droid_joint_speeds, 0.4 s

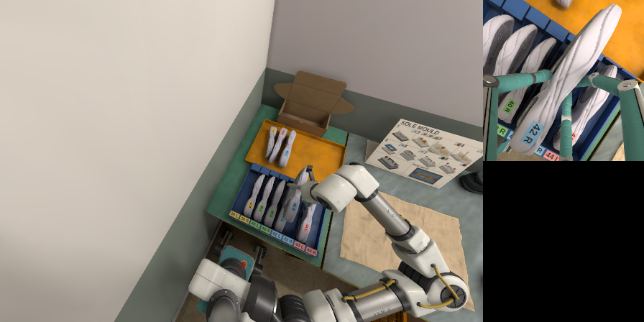R joints 118 51 -75 117 -83 98 -26, 508 -130 202, 29 9 -95, 6 -100 -8, 22, tips 0 -25 199, 9 10 196, -8 11 196. Torso joints 189. Base. Camera 226 19 905, 40 19 -90, 41 -91 -1

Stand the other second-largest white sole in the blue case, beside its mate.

[-0.06, 0.26, 0.05, 0.21, 0.03, -0.01, -0.05, 0.96, 0.000, 0.000, 0.000, 0.003, -0.004, 0.002, -0.003, -0.001, 0.002, 0.000, 0.000, 0.000, 0.000]
